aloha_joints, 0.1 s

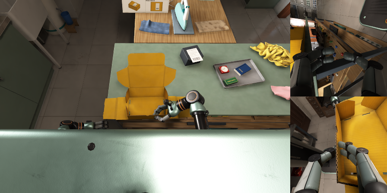R joints -11 0 95 49 -97 6, 309 -64 909, -18 75 -64, 97 2 -26, 0, tips 0 -6 144, 12 6 145, -12 10 145. L joints -4 21 40 92 -78 -137, 275 247 768, 13 -86 -49, -13 48 -87, 20, tips 0 20 130, 12 -17 130, -12 -18 131. Torso joints 890. Base. Head 0 66. Camera 111 1 1628, 41 0 -91, 0 -100 0
[-0.064, 0.370, 0.695, 1.607, -1.358, -2.384, 0.16, 0.000, 0.020, 0.130, 0.012, -0.017, 0.130, -0.012, -0.018, 0.131, -0.187, 0.006, 1.663, 0.862, -1.691, 0.112, 0.00, 0.000, -0.006, 0.144, 0.012, 0.006, 0.145, -0.012, 0.010, 0.145, 0.890, 0.000, 0.000, 0.000, 0.002, 1.150]

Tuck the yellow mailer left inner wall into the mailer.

[-0.012, 0.361, 0.646, 1.584, -1.362, -2.383, 0.16, 0.000, 0.020, 0.130, 0.012, -0.018, 0.131, -0.012, -0.018, 0.131, -0.189, 0.004, 1.659, 0.858, -1.689, 0.108, 0.00, 0.000, 0.020, 0.128, 0.012, -0.015, 0.134, -0.012, -0.013, 0.133, 0.889, 0.000, 0.000, 0.000, 0.004, 1.150]
